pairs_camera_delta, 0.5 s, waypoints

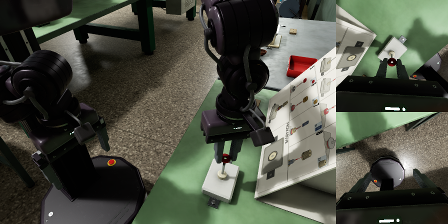R -182 108 466, 4 77 63, -62 52 -59, 110. L 128 97 485, 5 77 63, -99 13 -9, 23. Base. Camera 490, -4 -77 -63

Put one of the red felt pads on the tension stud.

L: position x=+1 y=+5 z=+5 grip=-5 | base forward=+0 left=+0 turn_left=+0.0
